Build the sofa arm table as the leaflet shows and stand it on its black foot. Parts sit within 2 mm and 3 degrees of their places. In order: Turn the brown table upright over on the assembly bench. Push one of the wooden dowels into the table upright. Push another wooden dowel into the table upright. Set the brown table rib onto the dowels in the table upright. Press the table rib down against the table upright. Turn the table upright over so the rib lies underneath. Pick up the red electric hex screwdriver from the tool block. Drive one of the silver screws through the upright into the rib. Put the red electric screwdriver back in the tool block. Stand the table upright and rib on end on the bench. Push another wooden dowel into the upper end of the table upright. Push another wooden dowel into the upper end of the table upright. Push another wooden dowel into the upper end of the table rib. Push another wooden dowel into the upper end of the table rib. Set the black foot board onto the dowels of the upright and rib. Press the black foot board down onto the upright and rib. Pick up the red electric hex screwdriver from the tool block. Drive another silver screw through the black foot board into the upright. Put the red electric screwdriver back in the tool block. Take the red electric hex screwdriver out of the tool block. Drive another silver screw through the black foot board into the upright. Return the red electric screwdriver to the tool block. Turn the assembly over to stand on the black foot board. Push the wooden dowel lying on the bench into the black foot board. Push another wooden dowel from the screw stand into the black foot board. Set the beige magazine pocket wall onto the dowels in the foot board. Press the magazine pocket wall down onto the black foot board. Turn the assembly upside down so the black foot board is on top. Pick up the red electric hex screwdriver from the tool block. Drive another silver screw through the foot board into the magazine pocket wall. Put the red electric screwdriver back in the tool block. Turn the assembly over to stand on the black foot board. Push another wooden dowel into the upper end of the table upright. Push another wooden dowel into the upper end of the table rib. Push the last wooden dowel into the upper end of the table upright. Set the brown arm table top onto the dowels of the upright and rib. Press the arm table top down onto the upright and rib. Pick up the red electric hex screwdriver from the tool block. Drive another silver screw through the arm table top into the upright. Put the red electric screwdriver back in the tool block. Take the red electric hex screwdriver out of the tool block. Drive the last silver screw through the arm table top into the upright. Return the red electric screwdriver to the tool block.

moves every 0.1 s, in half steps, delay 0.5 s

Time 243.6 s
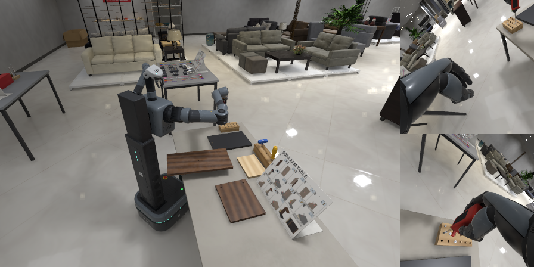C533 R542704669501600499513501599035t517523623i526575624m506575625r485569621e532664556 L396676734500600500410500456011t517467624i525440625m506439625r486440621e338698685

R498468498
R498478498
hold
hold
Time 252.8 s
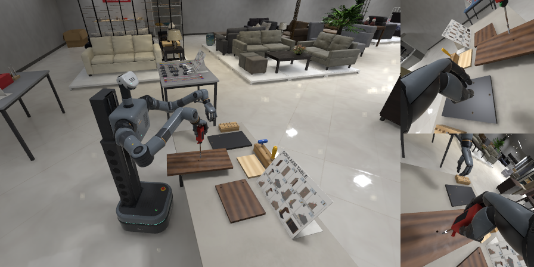C533 R493683537501600498553502585035t517523623i526575624m506575625r485569621e427659450 L517707619503600495437506578011t517467624i525440625m506439625r486440621e428701667

R500498500 L523532402499512496500
L524532400499512496500
L524530400497512497500
L524530400497512497500
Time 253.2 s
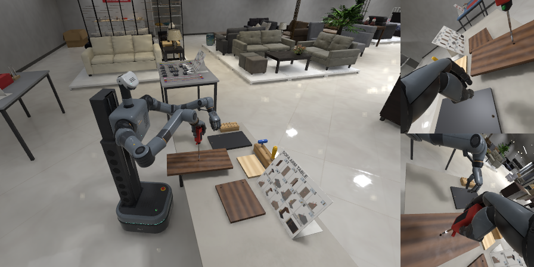C533 R491688540501600498549502587035t517523623i526575624m506575625r485569621e427660450 L525715599503600492446508584011t517467624i525440625m506439625r486440621e437704657

L524532400498510499500
L521532405498510499500
L517538424499510496500
L511540448499506496500
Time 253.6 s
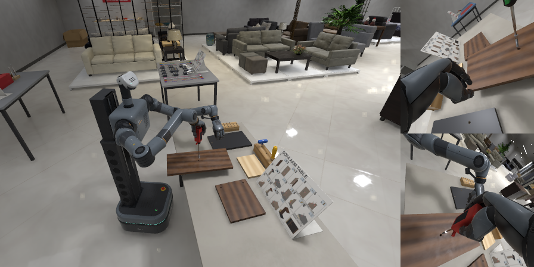C533 R491688540500600498549502587035t517523623i526575624m506575625r485569621e427660450 L531724575504599491455510589011t517467624i525440625m506439625r486440621e446704640

L504526474
hold
L500500500
hold
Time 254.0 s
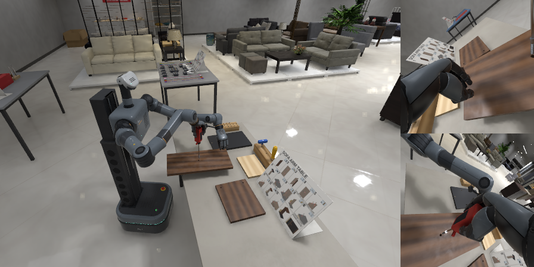C533 R491688540500600498549502587035t517523623i526575624m506575625r485569621e427660450 L536730557503599489462511592011t517467624i525440625m506439625r486440621e451702628

hold
R499504496 L501504498
R497510495 L503508497
R497512495 L503510497
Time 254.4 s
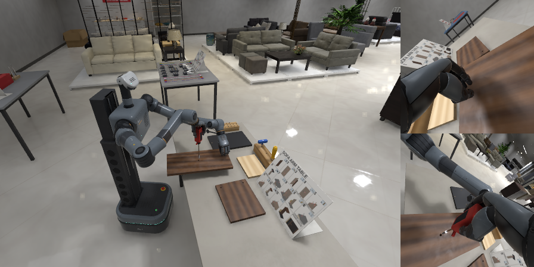C533 R491688540500600498549502587035t517523623i526575624m506575625r485569621e427660450 L538736550504599489464512593011t517467624i525440625m506439625r486440621e453701622

R497510497502500500500 L504510499
R498510499 L505510497
R500508498 L505508497
R500508498 L501506498
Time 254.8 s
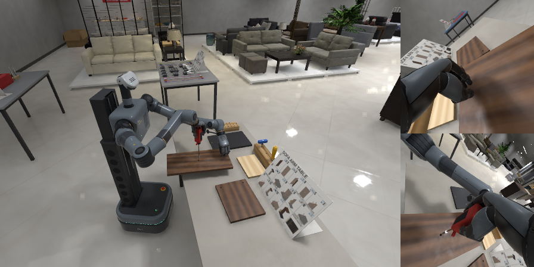C533 R491690540500600498549502587035t517523623i526575624m506575625r485569621e427661450 L538737550505599488464512593011t517467624i525440625m506439625r486440621e453701621

R500508500 L500508500
R500510500t507545479i498472491r499498499 L500510500
R500512500 L500512500
R502514500
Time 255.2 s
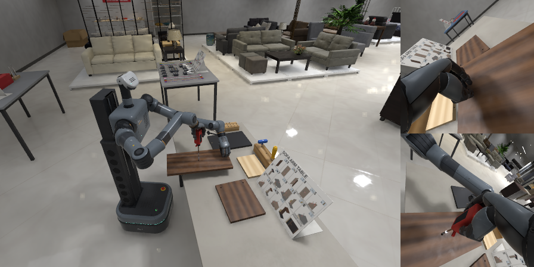C533 R491692539500600499549501587035t517523623i526575624m506575625r485569621e426662449 L539739549504599488464512593011t517467624i525440625m506439625r486440621e453701620

R502514500
R502510500
hold
hold
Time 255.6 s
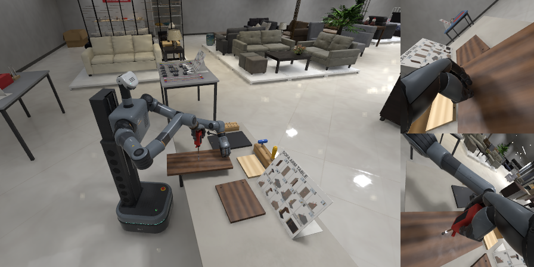C533 R490694539501600499549501587035t517523623i526575624m506575625r485569621e425663449 L539739549505599488464512593011t517466623i525440625m506439625r486440621e453700619

R502504500 L500514500
R504508499r499499500 L500516500
R502510500
R502512500
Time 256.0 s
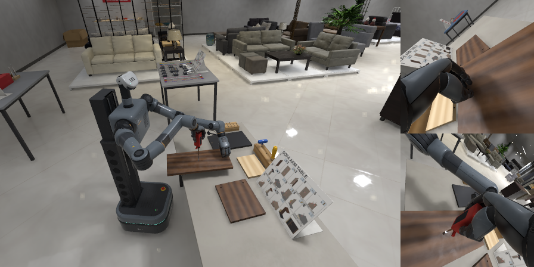C533 R490697539501600499549501587035t517523623i526575624m506575625r485569621e425664449 L539739549505599489464512593010t517466623i525440625m506439625r486440621e453700619

R503514497
hold
Lt501501501
R504514499
Rt510544480r499498500 Lt501502501
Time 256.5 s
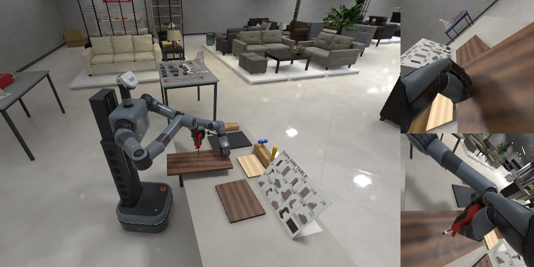C533 R490697539501600499549500587035t517523623i526575624m506575625r485569621e425664449 L539739549505599489464512593010t516466623i525440625m506439625r486440621e453700619

R503514497 L502518500
hold
R503516497
hold
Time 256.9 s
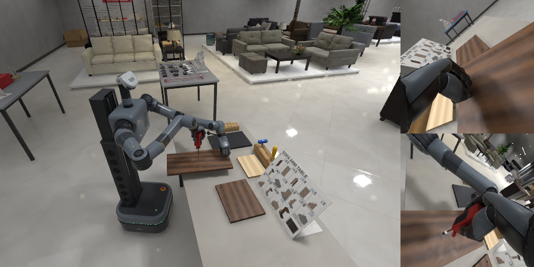C533 R490697539501600499549500587035t515523623i526574624m506575625r485569621e425664449 L539739549505599489464512593010t516466623i525440625m506439625r486440621e453700619

hold
R504516499
Lt501503501
hold
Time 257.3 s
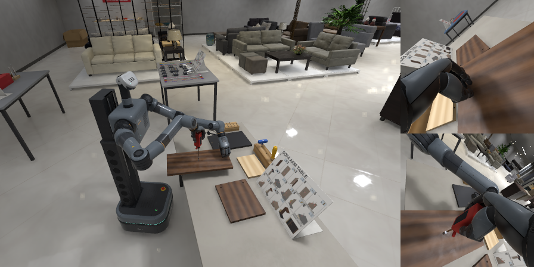C533 R490697539501600499549500587035t516523623i526574624m506575625r485569621e425664449 L539739549505599489464512593010t517466624i525440625m506439625r486440621e453700619

R503516497t510545479r499499499
Rr499499499
Rr499499500
R506516499r499499500
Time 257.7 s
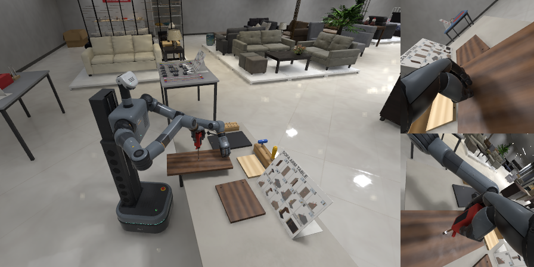C533 R490698539501600499548501587035t516523623i526574624m506575625r485569621e425665449 L539739549505599489464512593010t517466624i525440625m506439625r486440621e453700619

Rr499498500 Lt501503500
R503516497r499498500
Rr499498500
R503516497r499499500 Lt501503501
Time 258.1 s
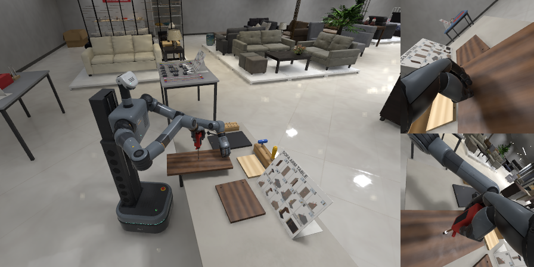C533 R490698539501600499548501588035t516523623i526574624m506575625r485569621e425665449 L539739549505599489464512593010t517466624i525440625m506439625r486440621e453700619

R504516499r499499499
R504516499r499499499
Rr499499500
R503516497r499499500
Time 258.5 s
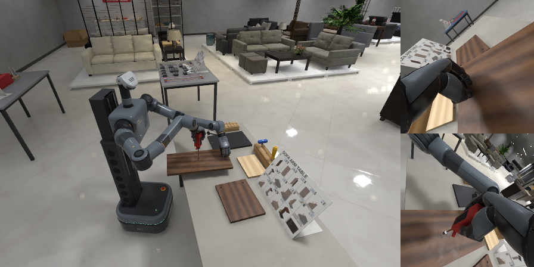C533 R490698539501600499548501588035t516523623i526574624m506575625r485569621e425665449 L539739549505599489464512593011t517466623i525440625m506439625r486440621e453700619

Rr499499500
Rr499498500
R504516499t511545479r499498500
Rr499498500
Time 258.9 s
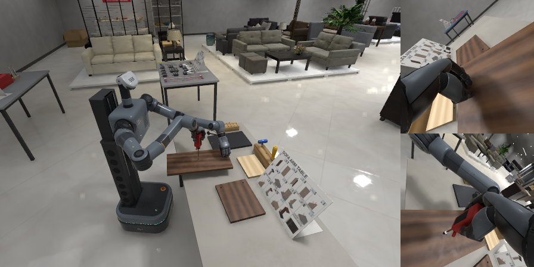C533 R490699539501600499548501588035t516523623i526574624m506575625r485569621e425665449 L539739549505599489464512593011t517466623i525440625m506439625r486440621e453700619

Rr499499499
R505516497t512545479r499499499
Rr499499500
Rr499499500 Lt501504502
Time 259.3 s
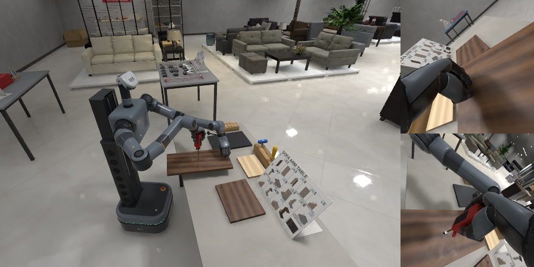C533 R490699539501600499548501588035t515523623i526574624m506576625r485569621e425665449 L539739549505599489464512593011t517466623i525440625m506439625r486440621e453700619

Rr499499500
R504516499r499499500
Rr499499500
Rr499499500
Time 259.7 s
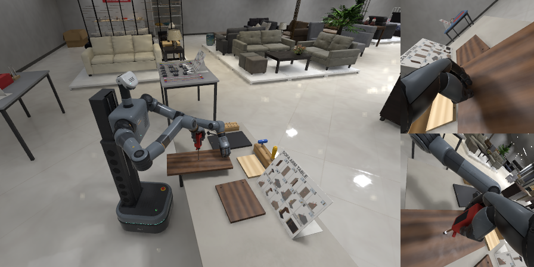C533 R490699539501600499548501588035t516523623i526574624m506576625r485569621e425665449 L539739549505599489464512593011t517466623i525440625m506439625r486440621e453700619

Rt512545479r499499500
R503514497r499499500
R503514497r499499500 Lt501504500
Rr499499500
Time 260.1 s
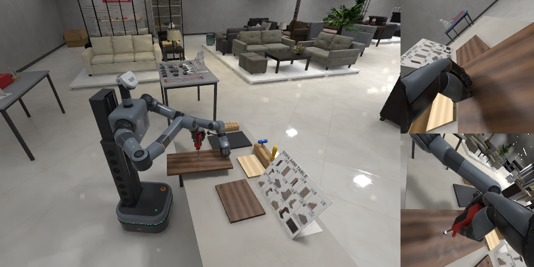C533 R490700539501600499548501588035t516523623i526574624m506576625r485569621e425665449 L539739549505599489464512593011t517466624i525440625m506439625r486440621e453700619

Rr499499500
Rt513545479r499499500
Rr498499499
Rr498499499
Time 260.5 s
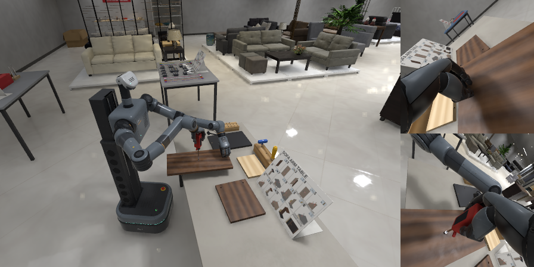C533 R490700539501600499548501588035t516523623i526574624m506576625r485569621e425666449 L539739549505599489464512593011t517466624i525440625m506439625r486440621e453700619

Rr498499500
R504512499r498500500
Rr498500500
R504512499r498499500
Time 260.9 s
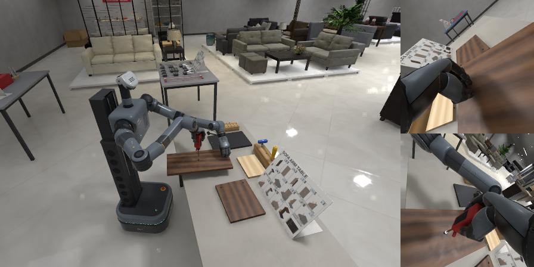C533 R490700539501600499547501588035t516523623i526574624m506576625r485569621e425666449 L539739549505599489464512593011t517467623i525440625m506439625r486440621e453700619

Rr498499500
R505512497r498499500
Rr498499500
R504512499r498499500 Lt501503502
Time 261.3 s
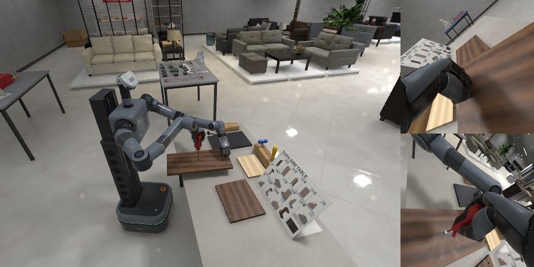C533 R490701539501600499547501588035t516523623i526574624m506576625r485569621e425666449 L539739549505599489464512593011t517467623i525440625m506439625r486440621e453700619

R504512499r498499500
Rr498500500
R505514497r498500500 Lt501504501
Rr498500500
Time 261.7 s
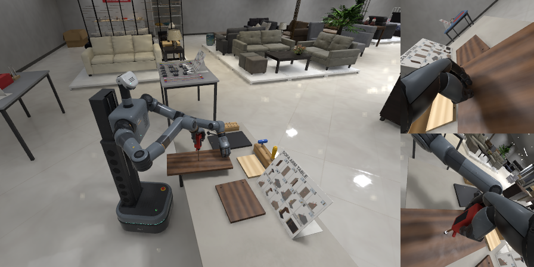C533 R490701539501600499547501588035t516523623i526574624m506576625r485569621e425666449 L539739549505599489464512593011t517467623i525440625m506439625r486440621e453700619

Rt513545478r498499500
R504514499r498499500
Rr498499500
R504514499r498499500
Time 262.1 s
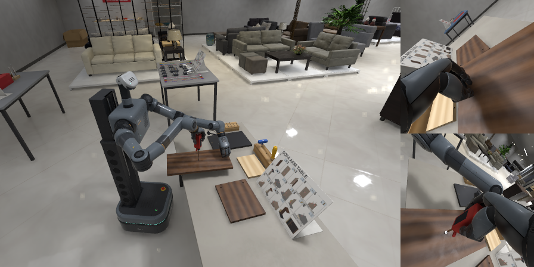C533 R490701539501600499547501588035t516523623i526574624m506576625r485569621e425666449 L539739549505599489464513593010t517466624i525440625m506439625r486440621e453700619

Rr498499500
Rr498499500
R505514497t514545478r498500500 Lt501504500
Rr498500500
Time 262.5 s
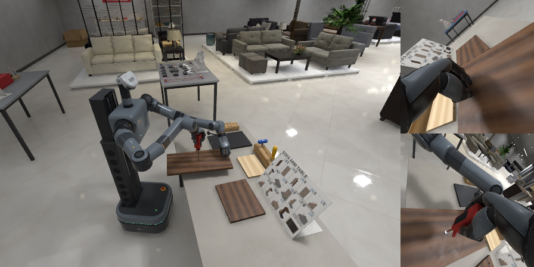C533 R490701539501600499547501588035t516523623i526574624m506576625r485569621e425666449 L539739549505599489464512593010t517466624i525440625m506439625r486440621e453700619

R504514499r498500500
R504516499r498499500
Rr498499500 Lt501504501
Rr498499500
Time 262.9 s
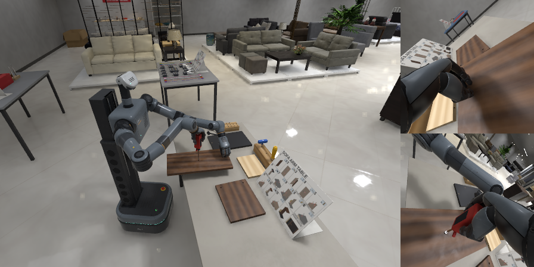C533 R490701539501600499547501588035t516523623i526574624m506576625r485569621e425666449 L539739549505599489464513593010t517466624i525440625m506439625r486440621e453700619

Rm500478492r498500500
R503516497r498500500
Rr498500500 Lt501504502
hold
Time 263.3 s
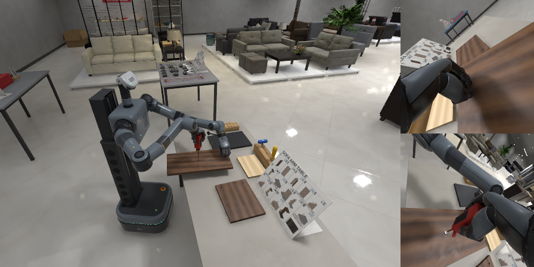C533 R490702539501600499547501588035t516523623i526574624m506576625r486568621e425666449 L539739549505599489464513593011t517467623i525440625m506439625r486440621e453700619

R506516499
hold
R503516497 Lt501505501
R503516497500506502500
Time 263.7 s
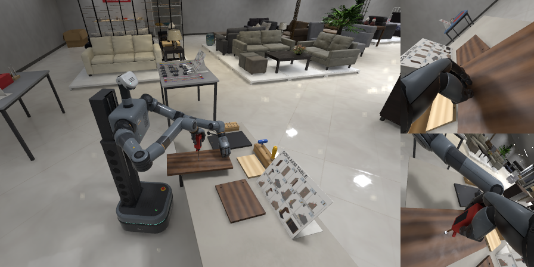C533 R490702539501600499547501588035t516523623i526574624m506576625r485569621e425666449 L539739549505599489464513593011t517467623i525440625m506439625r486440621e453700619

hold
hold
R503516497
hold
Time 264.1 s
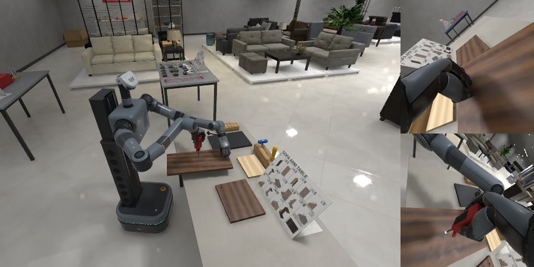C533 R490702539501600499547501588035t516523623i526574624m506576625r485569621e425667449 L539739549505599489464513593010t517466624i525440625m506439625r486440621e453700619

R505516497
R506516499
R504516499
R503516497
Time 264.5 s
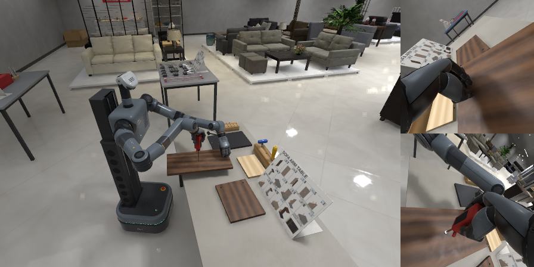C533 R490703539501600499546501589035t516523623i526574624m506576625r485569621e425667449 L539739549505599489464513593011t517467624i525440625m506439625r486440621e453700619

R503516497
hold
R503518497
hold
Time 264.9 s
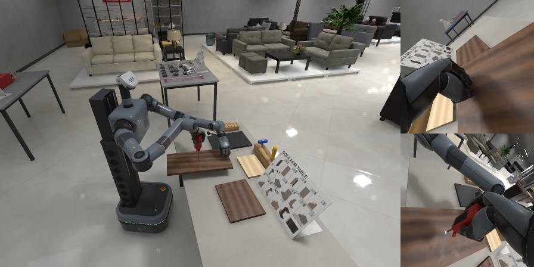C533 R490703539501600499546501589035t516523623i526574624m506576625r485569621e425667449 L539739549505599489464513593011t517467624i525440625m506439625r486440621e453700619

hold
R505518497
hold
hold
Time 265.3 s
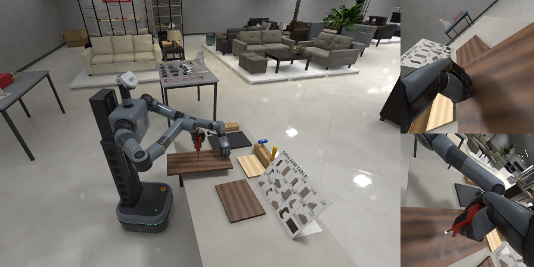C533 R490703539501600499546501589035t515523623i526574624m506576625r485569621e425667449 L539739549505599489464513593011t517467624i525440625m506439625r486440621e453700619

hold
hold
R503516497
Rt517546478r500499500
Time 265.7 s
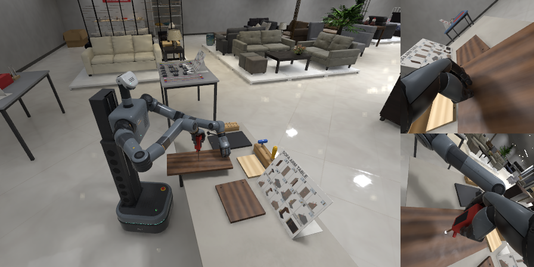C533 R490703539501600499546501589035t515523623i526573624m506576625r485569621e425667449 L539739549505599489464513593011t517467624i525440625m506439625r486440621e453700619

R503516497
hold
R503516497
Lt501505501
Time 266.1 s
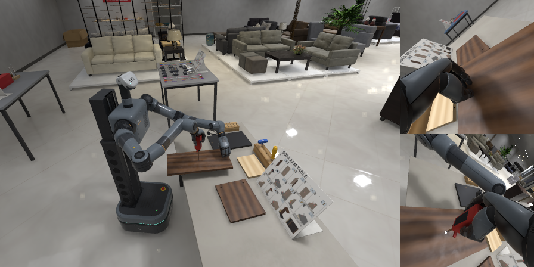C533 R490704539501600499546501589035t514523623i526573624m506576625r485569621e425667449 L539739549505599489464513593011t517467624i525440625m506439625r486440621e453700619

R505516497
R505516497
Rt518547477m499478492
hold
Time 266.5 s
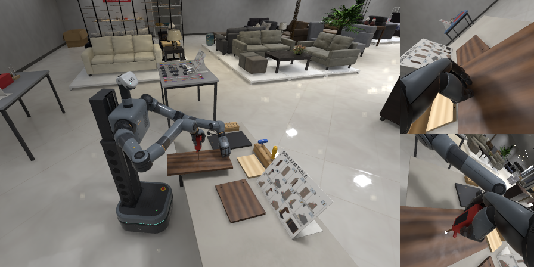C533 R490704539501600499546501589035t514523623i526573624m506576625r486568621e425667449 L539739549505599489464513593011t517467624i525440625m506439625r486440621e453700619

hold
hold
hold
hold
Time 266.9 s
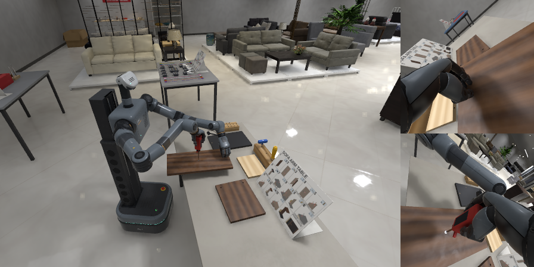C533 R490704539501600499546501589035t514523623i526573624m506576625r486568621e425667449 L539739549505599489464513593011t517467623i525440625m506439625r486440621e453700619

hold
hold
hold
R503516497
hold
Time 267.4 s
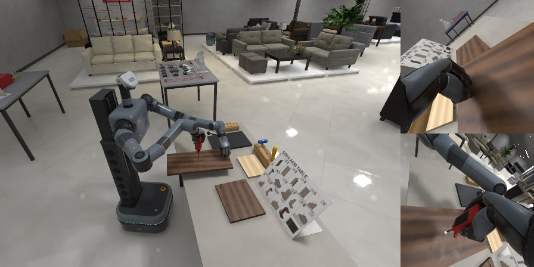C533 R490704539501600499545500589035t512523623i526573624m506577625r486568621e425667449 L539739549505599489464513593011t517467623i525440625m506439625r486440621e453700619

hold
R505518497
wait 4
R503520497
Lt501504502
hold
R505520495
L500518502t501505501
hold
hold
hold
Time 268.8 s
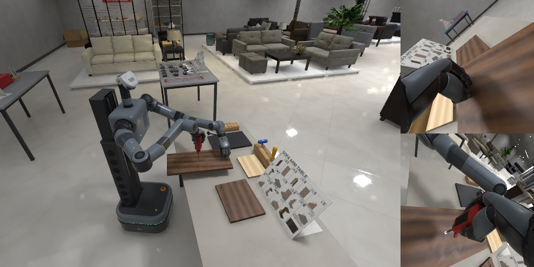C533 R490704539502600499545500589035t512523623i526573624m506577625r486568621e425668449 L539739549505599489464513593010t517466623i525440625m506439625r486440621e453700619

Lt501506501
hold
hold
hold
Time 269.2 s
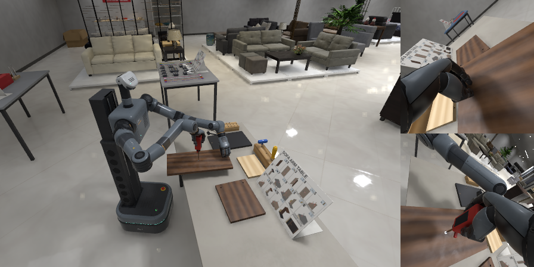C533 R490704539502600499545500589035t513523623i526573624m506577625r486568621e425668449 L539739549505599489464513593010t517466624i525440625m506439625r486440621e453700619

hold
hold
R503522497
hold
hold
hold
R505522495
Lt501506502
hold
hold
Lt501507501
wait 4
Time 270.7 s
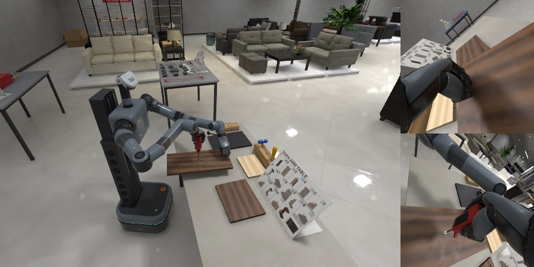C533 R490704539502600499545500589035t513523623i526573624m506577625r486568621e425668449 L539739549505599488464513593010t517466624i525440625m506439625r486440621e453700619

hold
hold
Lt502506501
hold
hold
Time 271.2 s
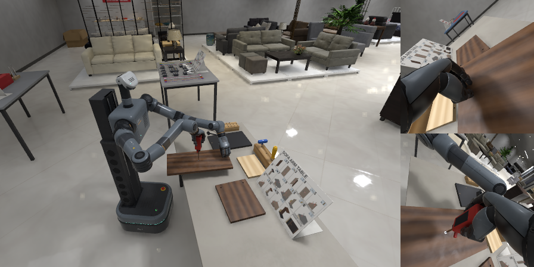C533 R490704539502600499545500589035t513523623i526573624m506577625r486568621e425668449 L539739549505599488464513593011t517467623i525440625m506439625r486440621e453700619

hold
Lt502505502
hold
hold
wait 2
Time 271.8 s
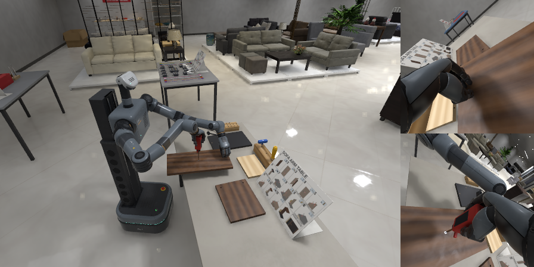C533 R490704539502600499545500589035t513523623i526573624m506577625r486568621e425668449 L539739549505599488464513593011t517467623i525440625m506439625r486440621e453700619

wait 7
R501516498499506502500
R501512498499502502500 Lt502507501
R501508498501500504500
R501504498500500502500
R502502500500500502500 Lt501506501
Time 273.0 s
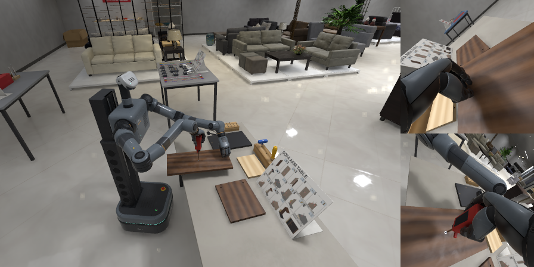C533 R490704539502600499545500589035t514523623i526573624m506577625r486568621e425668449 L539739549505599488464513593010t517466624i525440625m506439625r486440621e453700619

R502500500500502502500
R501500498 Lt501503501
R501500498500506500500t516547476m499478492
Rm499478492 Lt501502501
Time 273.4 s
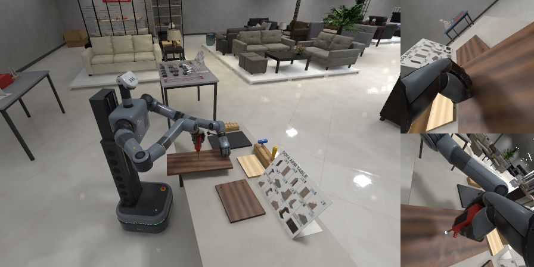C533 R490704539501600499540501592036t516522623i526573624m506576625r486568621e425668449 L540739549505599489464513593012t517468623i525440625m506439625r486440621e453700619

Rm499478492
Rm499479493 Lt501502501
Lt501501501
hold
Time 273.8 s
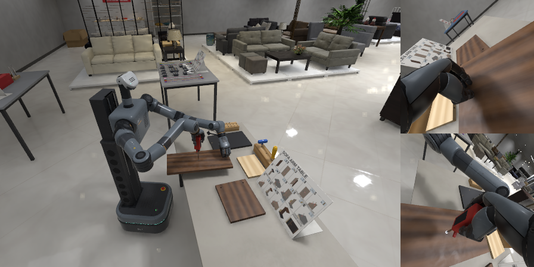C533 R490704540501600499538501593036t517522623i526573624m506576624r486568621e425668449 L540739549505599489464512593013t517469624i525440625m506439625r486440621e453700619

hold
R506500499500510500500
R506502499
R506502499500510502500 Lt500502500
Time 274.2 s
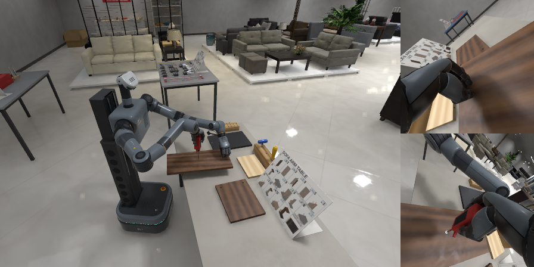C533 R489704540501600499538501593036t518522623i526573624m506576624r486568621e425668449 L540739549505599489464512593012t517468624i525440625m506439625r486440621e453700619

Rm499479493
Rm499478493
Rm499478493
R501502498m499478492
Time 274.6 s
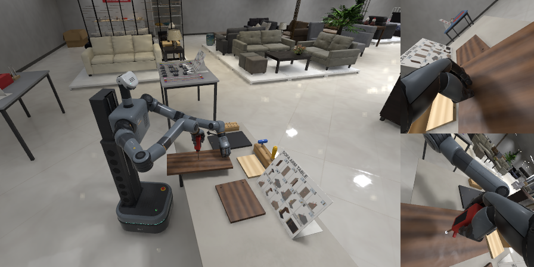C533 R490704539501600499538501592036t518522623i526573624m506576625r486568621e426668449 L540739549505599489464512593011t517467624i525440625m506439625r486440621e453700619

Rm499478492 Lt500503501
R502502500500506500500m499478492
R502502500500504500500m499478492
R504502499500504500500m499479492
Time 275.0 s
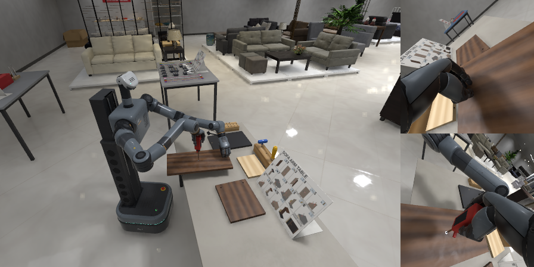C533 R490704539500600499539501592036t517522623i526573624m506576625r486568621e426668449 L539739549505599489464512593010t517466623i525440625m506439625r486440621e453700619

R504500499500504500500m499479493
hold
hold
R503500497500506502500 Lt499503502
